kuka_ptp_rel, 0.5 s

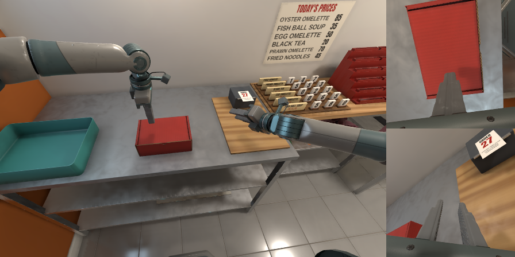R joints 55 66 -74 123 -163 39 -63, 667 -274 939, 82 33 -46, -13 -68 -72, 32. L joints 102 23 -108 91 99 -77 -25, 650 96 962, 3 0 -100, -100 0 -3, 0. Torso joints 702. Base. Head -7 46. Camera 135 -12 1428, 69 -9 -72, -13 -99 0

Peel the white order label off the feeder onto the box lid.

R: PTP_REL {A1 -20.98, A2 0.86, A3 23.91, A4 -13.08, A5 4.40, A6 -19.69, A7 4.84}
L: PTP_REL {A1 0.02, A2 0.01, A3 0.02, A4 -0.03, A5 0.04, A6 -0.03, A7 -0.05}
L: GRIP(0.5)
